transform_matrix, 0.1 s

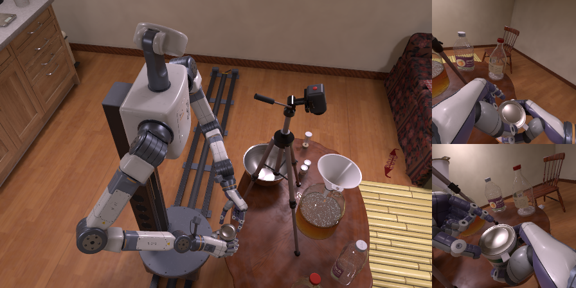R 350 -247 136, 38 73 -57, 89 -46 0, 55, tips 15 11 125, 21 79 125, 4 82 125, -13 81 121, -28 76 109. L 354 -233 214, -20 -68 -71, -96 28 1, 39, tips 15 -10 126, 15 -83 128, 6 -44 72, -10 -41 64, -21 -39 57. Base. Camera 423 -897 1424, -13 66 -74, 98 18 0
right matrix: 0.261 0.888 0.377 0.350 0.507 -0.459 0.729 -0.247 0.821 0.001 -0.571 0.136; gripper: 0.055; thumb: 0.015 0.011 0.125; index: 0.021 0.079 0.125; middle: 0.004 0.082 0.125; ring: -0.013 0.081 0.121; little: -0.028 0.076 0.109
left matrix: -0.188 -0.961 -0.202 0.354 -0.682 0.276 -0.678 -0.233 0.707 0.010 -0.707 0.214; gripper: 0.039; thumb: 0.015 -0.010 0.126; index: 0.015 -0.083 0.128; middle: 0.006 -0.044 0.072; ring: -0.010 -0.041 0.064; little: -0.021 -0.039 0.057
base: 0.000 0.000 0.000

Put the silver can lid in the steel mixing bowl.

right matrix: 0.261 0.888 0.377 0.350 0.508 -0.459 0.729 -0.248 0.821 0.001 -0.571 0.137; gripper: 0.040; thumb: 0.016 0.051 0.115; index: 0.020 0.056 0.120; middle: 0.004 0.070 0.123; ring: -0.013 0.075 0.121
left matrix: -0.212 -0.951 -0.225 0.350 -0.675 0.309 -0.670 -0.245 0.707 0.010 -0.707 0.201; thumb: 0.015 0.003 0.124; index: 0.015 -0.097 0.126; middle: 0.006 -0.044 0.075; ring: -0.010 -0.041 0.066; little: -0.021 -0.039 0.059
